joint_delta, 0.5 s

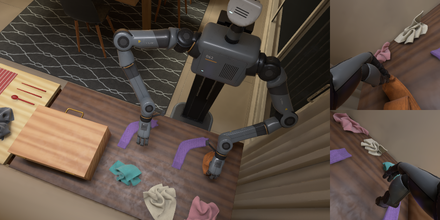R joints 74 82 -124 119 -5 -32 112, 491 -253 916, 3 0 -100, 99 15 2, 60, tips 17 8 123, 27 85 125, 6 85 124, -16 85 121. L joints 23 51 -67 103 -11 -54 90, 544 160 859, 20 0 -98, -98 -5 -20, 0, tips 15 -40 124, 24 -47 124, 6 -52 126, -13 -48 121. Torso joints 772. Base. Camera 861 -95 2074, -45 -9 -89, -34 94 8

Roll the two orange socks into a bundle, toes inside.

R500500500500500500500501t500500500i500500500m500499500r500500500 L449544505571429501519501t506465483i498518491m500513493r500500500
